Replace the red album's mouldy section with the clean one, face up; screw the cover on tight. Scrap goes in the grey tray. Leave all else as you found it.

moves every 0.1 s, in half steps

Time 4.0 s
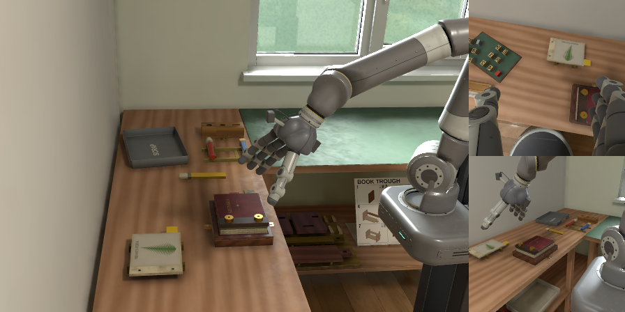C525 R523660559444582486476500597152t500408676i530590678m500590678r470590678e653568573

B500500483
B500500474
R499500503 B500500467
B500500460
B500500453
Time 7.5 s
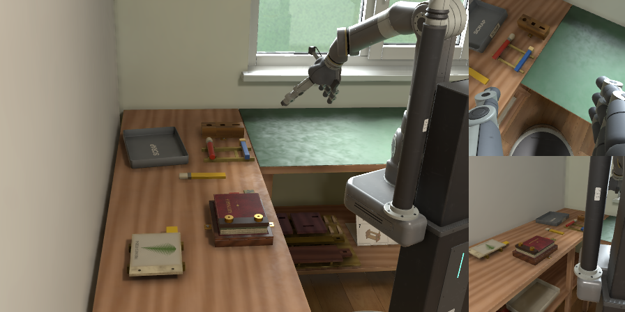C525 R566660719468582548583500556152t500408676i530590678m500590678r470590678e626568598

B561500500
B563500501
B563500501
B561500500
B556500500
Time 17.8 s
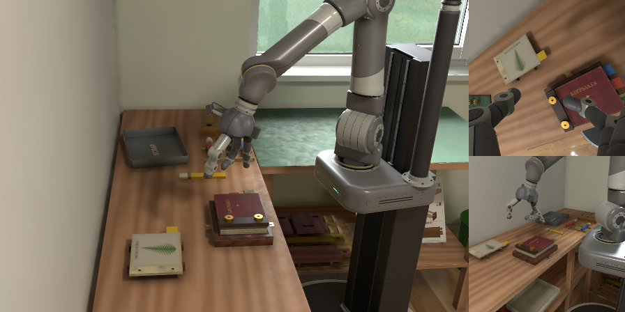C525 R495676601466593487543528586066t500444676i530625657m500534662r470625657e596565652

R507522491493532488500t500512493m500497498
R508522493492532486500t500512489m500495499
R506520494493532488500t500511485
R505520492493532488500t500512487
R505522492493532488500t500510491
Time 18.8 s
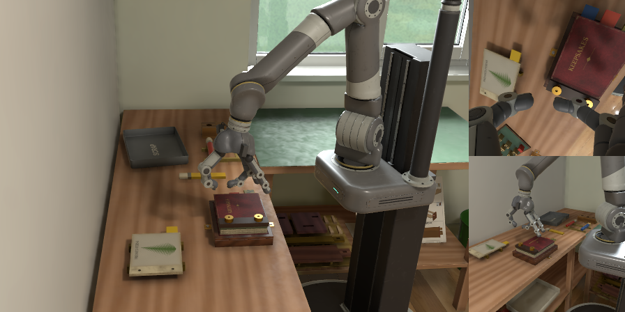C525 R499688597481598493590520538028t500468660i530621660m500519657r470621660e586567639

R503512498499516494500e503504466
R505508497500514496500e506504464
R502508496500514496500e504504465
R501508497500514496500e504506467
R503514498499522494500e503510451
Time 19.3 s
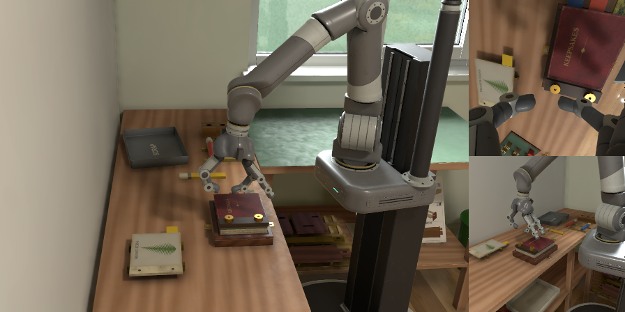C525 R500691597485599494596515525033t500470658i530625657m500527660r470624657e587568630

R506520494499530491500e505516431
R507522491501532490500e506522421
R505522492501534490500e507528419
R506520494499534491500e508534416
R505522492499534491500e508540413
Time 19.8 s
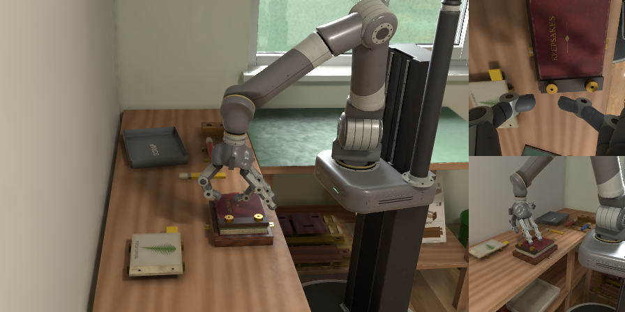C525 R501696595493600498600507494033t500470658i530625657m500527660r470624657e589575608

R505522492501532490500e507546414
R506520494502530492500e505548420
R504516495501526495500e506544436
R503512498501520495500e503536451
R502508499e501522471
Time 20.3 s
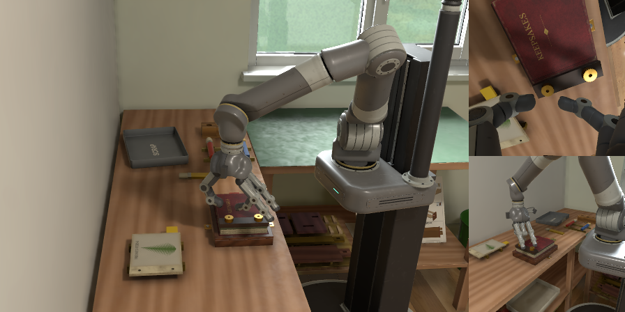C525 R503701593500600500594500467033t500470658i530625657m500527660r470624657e591587589

Re501506490
R501500502500500500500
hold
R500500500
R502510499
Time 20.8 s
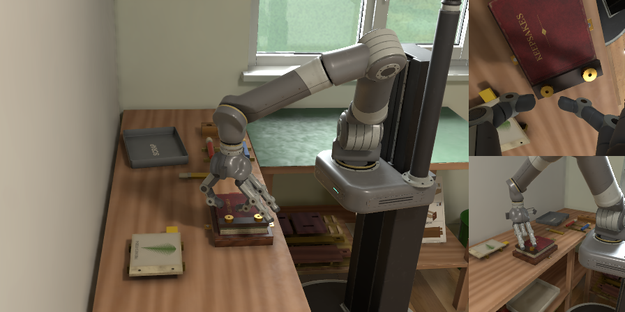C525 R503701593500600500594500466033t500470658i530625657m500527660r470624657e591588587

R500522500e498518480
R500528500e498530466
R500530500e499534463
R500526500e499530468
R500518500e500524477
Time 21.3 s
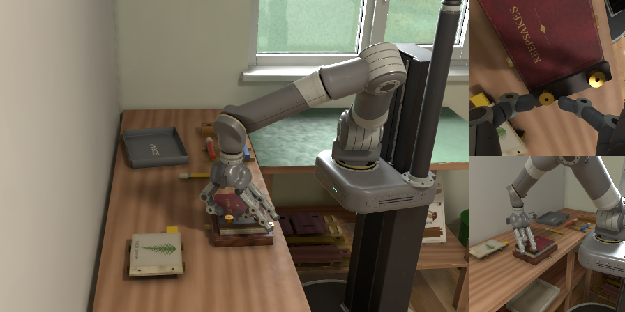C525 R503709593500600500594500466033t500470658i530625657m500527660r470624657e590595579

R500510500
hold
hold
hold
Rt500503500m500497500
Rt500505500m500496500
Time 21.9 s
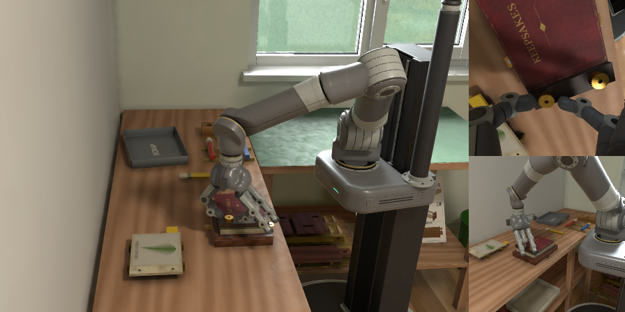C525 R503710593500600500594500466031t500472658i530625657m500526660r470624657e590597578

Rm500495500
Rt500504500m500496500
Rt500503500m500496500
Rm500496500
Rt500503500m500496501
Rt500504500m500500501
Rt500501498m500496498
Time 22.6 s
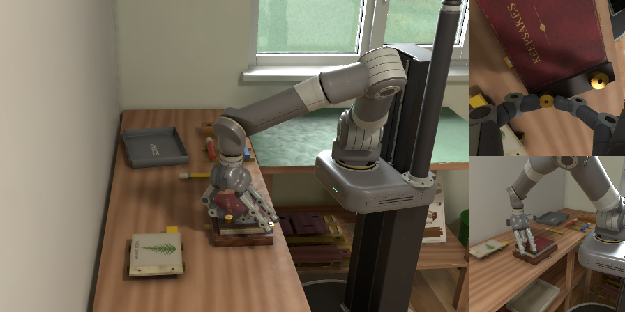C525 R503710593500600500594500466019t500477659i530625657m500520661r470624657e590597578

Rt500508495i500495505m500485491r500495505
Rt500514491i500493506m500474484r500493506
Rt500517490i500493506m500472482r500493506
Rt500518490i500492506m500472482r500492506
Ri500492506r500492506
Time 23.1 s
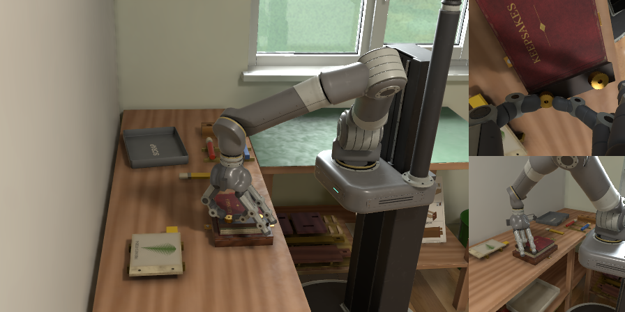C525 R503710593500600500594500467016t500479657i530616665m500518659r470615665e590597578

Ri500492506m500471482r500492506
Ri500492505r500492505
Ri500492505r500492505
Ri500505496r500508494
Ri500515488r500516488
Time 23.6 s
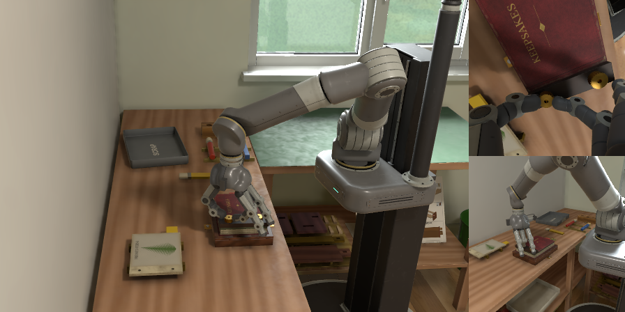C525 R503710593500600500594500466016t500479658i530612667m500518660r470611668e590597578

Ri500516487r500516488
Rr500512490
Ri500504497
hold
Ri500499501
hold
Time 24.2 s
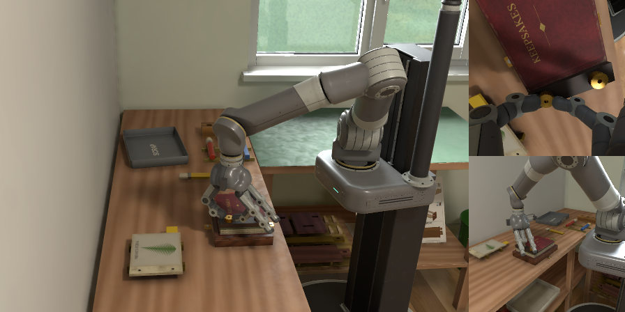C525 R503710593500600500594500466016t500479658i530625657m500518660r470626656e590597578

hold
hold
R498500501500458500500
R498500501500414500500
R498500501500400500500
R500500500500400500500
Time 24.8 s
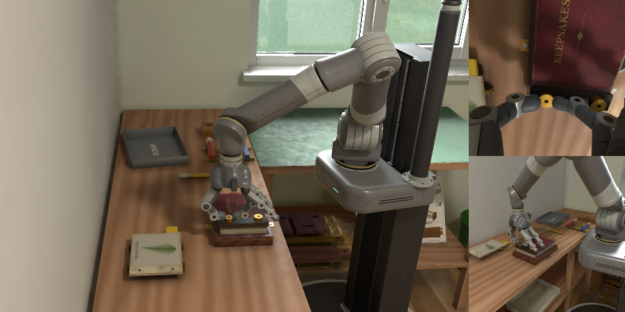C525 R503710593500600500596500527016t500479658i530625657m500518660r470626656e587589586

R500500500500402500500
R500500500500402500500
R502500499500402500500
R501500497500402500500
R501500497500402500500
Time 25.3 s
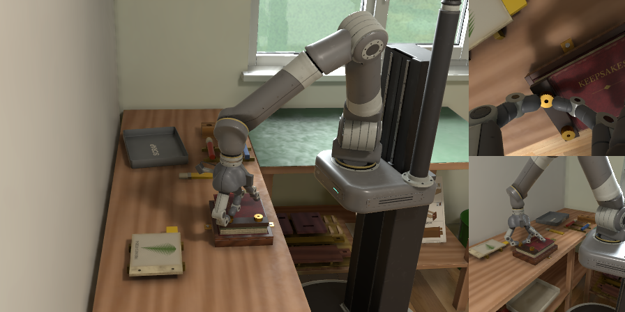C525 R503710593500600501533500594016t500479658i530625657m500518660r470626656e581580600

R502500499500402500500
R500500500500400500500
R502500499500402500500
R500500500500402500500
R500500500499402498500
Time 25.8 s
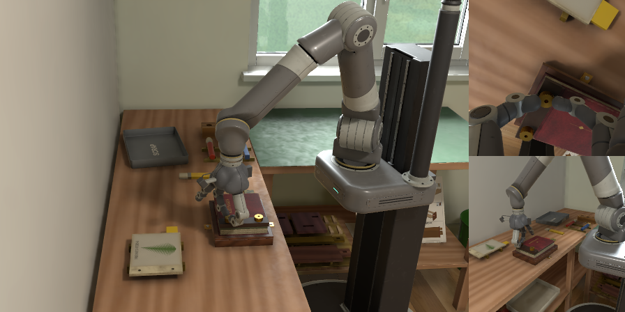C525 R503710593500600500441500581016t500479658i530625657m500518660r470626656e576576611

R500500500499402498500
R502500499500402500500
R501500502498402501500
R501500502500402500500
R501500502500402500500
